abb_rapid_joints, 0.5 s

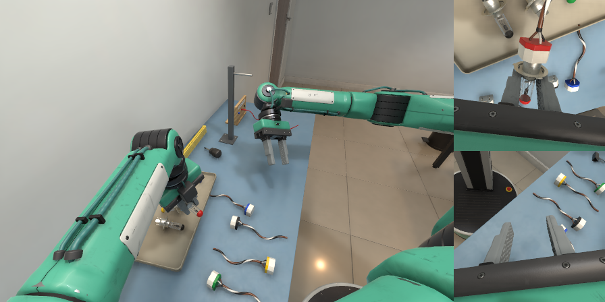R joints 74 -9 -76 57 -60 103 -120, 481 190 943, -76 19 -62, -3 94 33, 45. L joints 95 90 -100 116 96 -76 -131, 450 471 916, 8 -19 -98, 41 -89 21, 20. Torso joints 594. Camera 102 514 1353, 73 -30 -62, -39 -92 -1
T_ROB_R: MoveAbsJ [74.3,-8.5,-76.1,56.9,-60.3,103.2,-119.8], vmax, fine, tool0;
T_ROB_R: g_MoveTo 45.4;
T_ROB_L: MoveAbsJ [94.8,90.3,-99.7,115.9,95.7,-76.4,-130.7], vmax, fine, tool0;
T_ROB_L: g_MoveTo 20.3;
Set_torso [593.8];

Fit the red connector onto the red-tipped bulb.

T_ROB_R: MoveAbsJ [77.7,-10.9,-80.4,63.4,-71.0,96.7,-123.1], vmax, fine, tool0;
T_ROB_L: MoveAbsJ [90.4,90.1,-99.3,102.9,93.2,-83.6,-124.7], vmax, fine, tool0;
T_ROB_L: g_MoveTo 0.3;
